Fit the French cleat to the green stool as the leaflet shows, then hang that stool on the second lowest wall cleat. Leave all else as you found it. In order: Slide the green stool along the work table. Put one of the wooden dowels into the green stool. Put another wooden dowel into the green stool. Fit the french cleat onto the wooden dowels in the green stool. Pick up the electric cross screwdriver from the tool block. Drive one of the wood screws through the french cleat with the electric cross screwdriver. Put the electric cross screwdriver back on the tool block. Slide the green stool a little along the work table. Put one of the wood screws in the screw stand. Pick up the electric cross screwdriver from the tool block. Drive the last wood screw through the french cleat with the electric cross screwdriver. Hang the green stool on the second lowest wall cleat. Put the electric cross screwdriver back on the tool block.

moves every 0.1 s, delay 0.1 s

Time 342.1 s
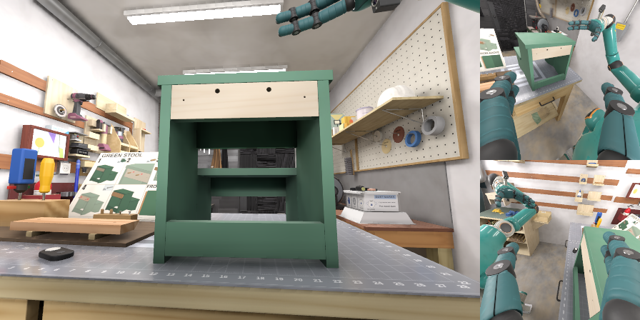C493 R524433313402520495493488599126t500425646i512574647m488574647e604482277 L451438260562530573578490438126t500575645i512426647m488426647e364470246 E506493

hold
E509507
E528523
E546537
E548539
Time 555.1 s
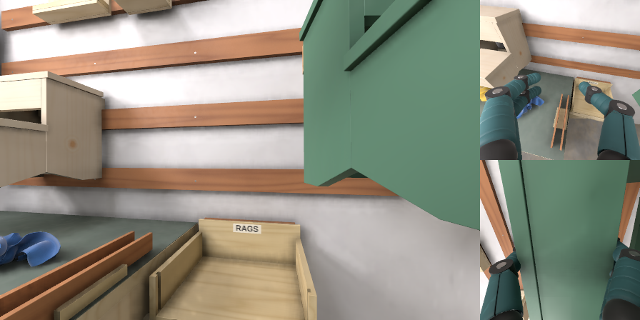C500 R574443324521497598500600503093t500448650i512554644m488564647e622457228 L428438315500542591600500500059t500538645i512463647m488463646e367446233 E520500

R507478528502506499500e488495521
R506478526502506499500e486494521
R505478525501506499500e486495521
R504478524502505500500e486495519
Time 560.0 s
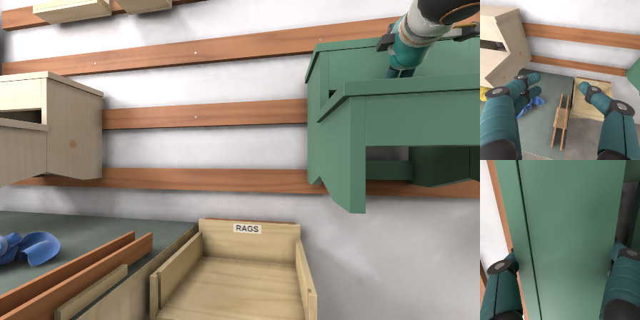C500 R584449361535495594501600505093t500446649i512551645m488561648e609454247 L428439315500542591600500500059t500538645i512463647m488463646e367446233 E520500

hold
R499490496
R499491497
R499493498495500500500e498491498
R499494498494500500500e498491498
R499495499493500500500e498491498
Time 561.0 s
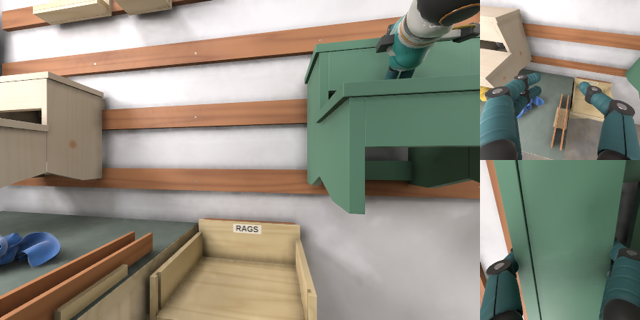C500 R584449362535495594502600504095t500444649i512551645m488561648e608453247 L428439315500542591600500500059t500538645i512463647m488463646e367446233 E520500

Rt500499500i500502500m500502500
Rt500499500i500502500m500502500
Rt500499501i500503501m500502501
Rt500487498i500519500m500507500
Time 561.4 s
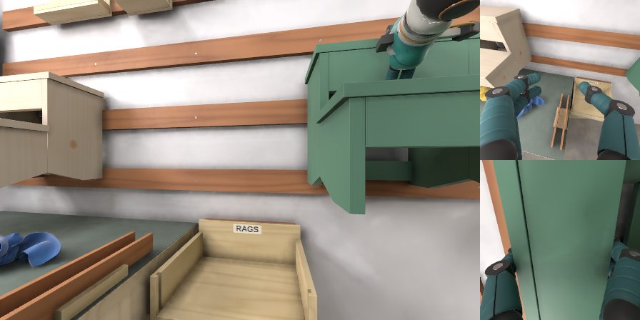C500 R584449362535499594502600500104t500440649i512556645m488566647e608452247 L428439315500542591600500500059t500538645i512463647m488463646e367446234 E520500

Rt500486497i500522500m500509499
Rt500485495i500515500m500508499
Rt500490496i500504501m500505499
Ri500498501m500499500
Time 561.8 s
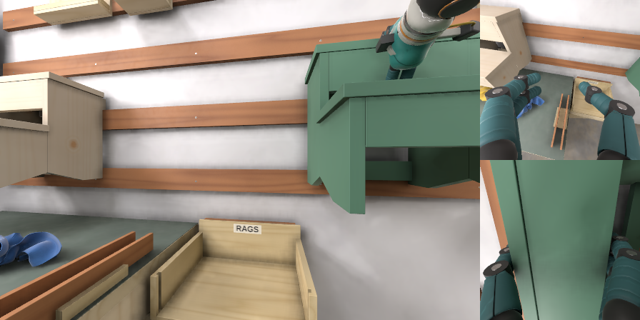C500 R584450362535501594501600499126t500424645i512577645m488576646e608452247 L428439315500542591600500500059t500538645i512463647m488463646e367446234 E520500

Rt500501501
Rt500504502
hold
Rt500503501
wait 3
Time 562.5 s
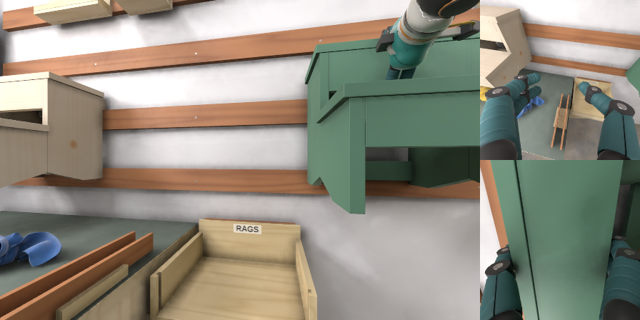C500 R584450362535501594501600498126t500425645i512574646m488574646e608451247 L428439315500542591600500500059t500538645i512463647m488463646e367446233 E520500

hold
R499498499
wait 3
R498498487
R496499474
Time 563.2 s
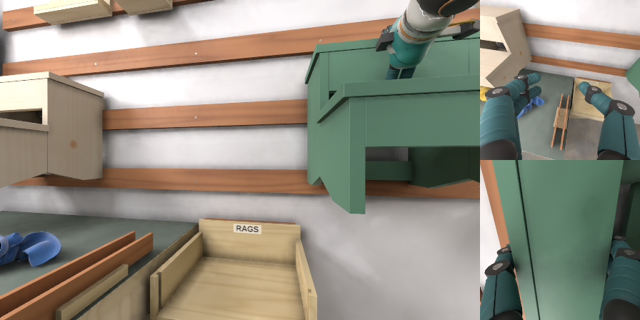C500 R583449361535501594501600498126t500425645i512574646m488574646e609451246 L428439315500542591600500500059t500538645i512463647m488463646e367446233 E520500

R495499469
R495499470
R494497468e509490482
R493495465e509490481
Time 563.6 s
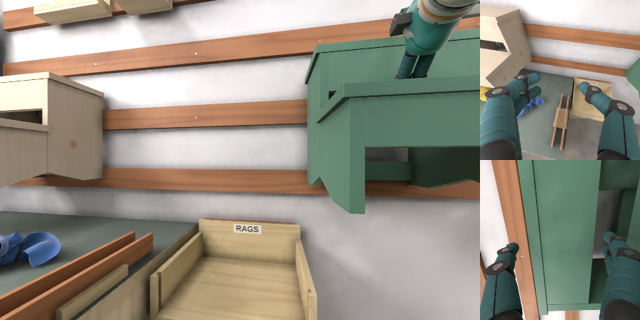C500 R581449348535501594501600499126t500425645i512574646m488574646e614449238 L428438315500542591600500500059t500538645i512463647m488463646e367446233 E520500

R493492459e509491479
R493490455e508489477
R492487454
R492489454
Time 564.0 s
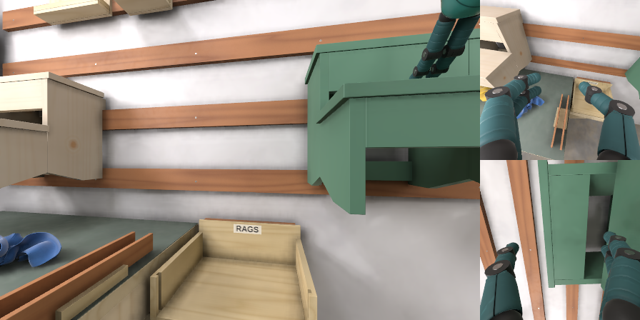C500 R578446329535501594502600499126t500425645i512574646m488574646e618445228 L428439315500542591600500500059t500538645i512463647m488463646e367446233 E520500

R492487454
R492488454e503487477
R492488454
R492488457
